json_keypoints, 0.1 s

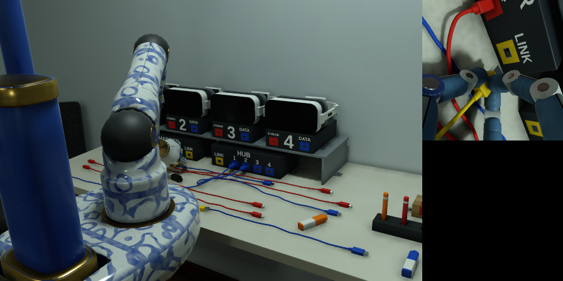R 594 342 38, 83 22 -52, 48 -77 43, 6, tips 0 -15 146, 3 1 141, -13 7 146. Base. Camera -518 -651 612, 75 57 -33, 59 -81 -6
{"arm": {"points": [495.3, 316.1, 100.0, 588.2, 352.4, 32.0, 600.6, 332.5, 43.2], "thumb": [0.0, -14.8, 145.7], "index": [2.8, 1.4, 140.8], "middle": [-13.0, 7.3, 146.2]}, "base": [0.0, 0.0, 0.000]}

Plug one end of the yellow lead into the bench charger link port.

{"arm": {"points": [505.2, 315.3, 94.8, 599.5, 349.5, 28.2, 609.1, 334.2, 36.8], "thumb": [0.0, -7.9, 142.3], "index": [4.4, 2.5, 141.9], "middle": [-5.5, -1.6, 140.7]}, "base": [0.0, 0.2, 0.000]}
